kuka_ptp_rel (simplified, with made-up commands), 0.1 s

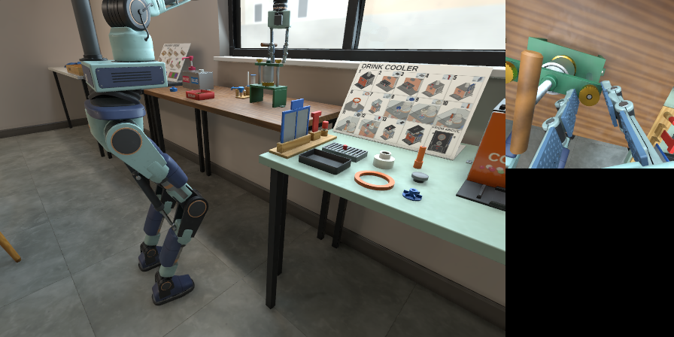R joints -30 68 -81 71 -113 -89 101, 634 -58 996, 1 0 -100, 64 -77 1, 38. Torso joints 362. Base. Camera -204 -1029 1036, 53 74 -42, 81 -58 0

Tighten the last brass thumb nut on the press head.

PTP_REL {A1 0.73, A2 -0.70, A3 1.55, A4 -0.95, A5 -1.48, A6 0.25, A7 -11.20}
